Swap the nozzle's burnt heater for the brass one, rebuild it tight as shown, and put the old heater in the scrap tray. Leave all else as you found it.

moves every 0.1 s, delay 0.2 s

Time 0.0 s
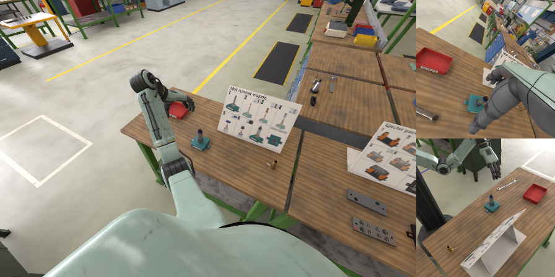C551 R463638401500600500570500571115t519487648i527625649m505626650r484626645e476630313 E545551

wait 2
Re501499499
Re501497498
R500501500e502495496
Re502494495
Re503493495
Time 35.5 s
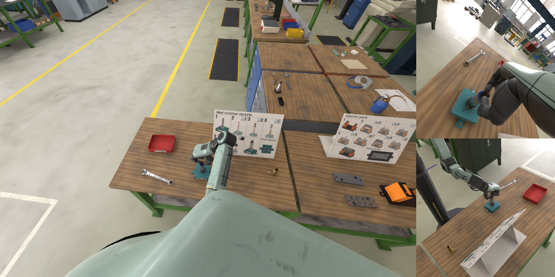C552 R493705363501600500402500521005t523537628i524571630m508554576r487551567e502660279 E438552

R500500500499495499500t500499500i500501500
hold
R500501500500509500500t500499500i500501500
R501501501500527500500t500498500
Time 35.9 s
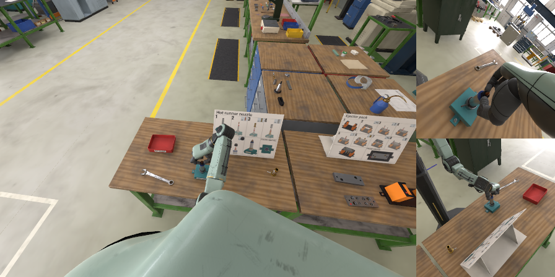C552 R493705363500600500401500488007t524537628i524572631m508554576r487551567e503655289 E438552

R502500500500540500500t499495500i499505500
R502500499500544500500t499492501i499510499m500499506r500498505
R502500498501544500500t499496500m500500507r500497508
R501500499501542500500t499500500i500504500m500500507r500498509
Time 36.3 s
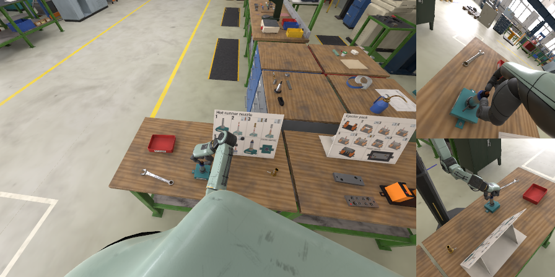C552 R493705363500600499403500523011t523534628i524574631m508554576r487551567e502660279 E438552

R501500500501540499500t500503500m500500507r500499507
R501500499501538499500i500499500m500499506
R501500498501536500500m500499505r500500502
R501500498501534500500r500500501
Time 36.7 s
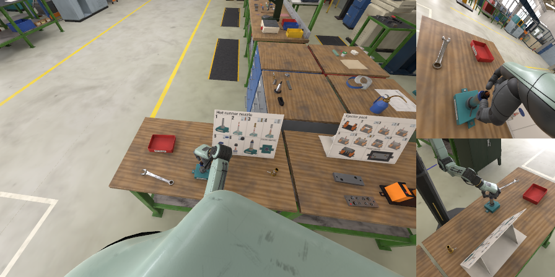C552 R494705363500600499442501582017t522531629i523581631m508553586r487548578e498667262 E438552

R501500499501533499500
R501500499500532499500
R500499499500531499500
R500500499501530499500
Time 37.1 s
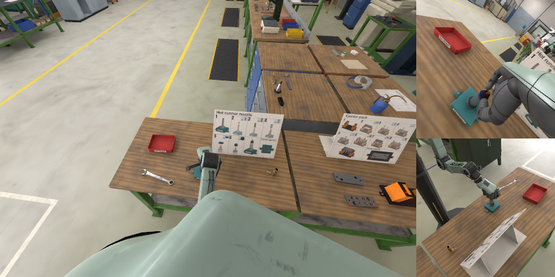C552 R494705362499600499490500600015t523532629i523581630m508552589r487548579e493669251 E438552

R500500499501530499500
R500500499500531499500
R500499499500532499500
R499499499500532499500
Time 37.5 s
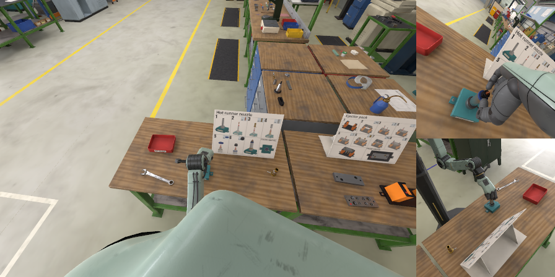C552 R495705362499600500537500593015t523532629i523581630m508552589r487548579e491669249 E438552

R499500499499534500500t499504500i500496501
R499500499499537500500t500504500
R499500499499539499500t500504500i501495500
R498500499499540499500i501494500
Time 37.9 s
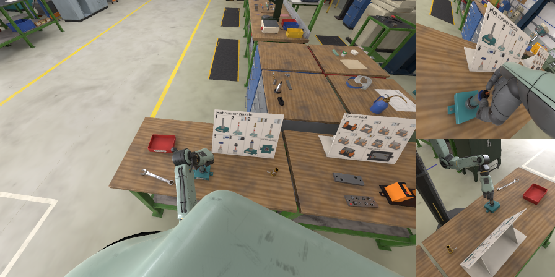C552 R494705361499600500578500562013t522534629i523579631m508552589r487548579e489669255 E438552

R498499500499536500500t500497500i501494500
R499499500499521500500i500495500
Rt500499499i500499499
Rt500504499i500497498m500500499r500500499
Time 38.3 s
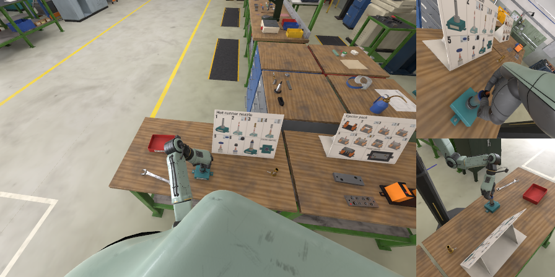C552 R494705361500600501599500512009t522534629i524573631m508552589r487548579e484665269 E438552

Rt501507498i501495497m500500496r500500497
Rt500507498i501493497r500500496
Rm500500496
R500500501500487500500t500506498i501493497m500500496r500500497
